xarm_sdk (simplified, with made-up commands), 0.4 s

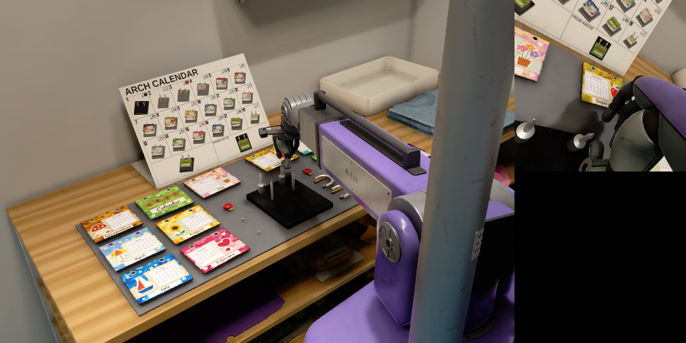R 690 -247 85, 0 0 -100, 90 -43 0, 11, tips 17 27 104, 17 69 105, 6 36 87, -9 31 78, -18 33 70. Base. Camera -244 536 785, 69 -51 -51, -63 -78 -6
arm.set_servo_cartesian([690.0, -246.8, 85.1, 180.0, -0.1, 64.8])
arm.set_gripper_position(98)
arm.move_thumb(17.2, 26.7, 103.7)
arm.move_index(17.4, 68.7, 105.2)
arm.move_middle(5.9, 36.1, 87.4)
arm.move_ring(-9.0, 30.9, 78.1)
arm.move_little(-18.3, 32.6, 69.6)
base.move(0.0, 0.0, 0.0)

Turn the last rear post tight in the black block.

arm.set_servo_cartesian([690.6, -246.7, 74.4, 180.0, -0.1, 64.7])
arm.move_thumb(16.4, 26.3, 104.4)
arm.move_index(17.3, 68.7, 105.2)
arm.move_middle(5.8, 36.2, 87.6)
arm.move_ring(-9.0, 30.8, 77.0)
arm.move_little(-17.9, 32.9, 69.6)
base.move(0.1, 0.0, 0.0)
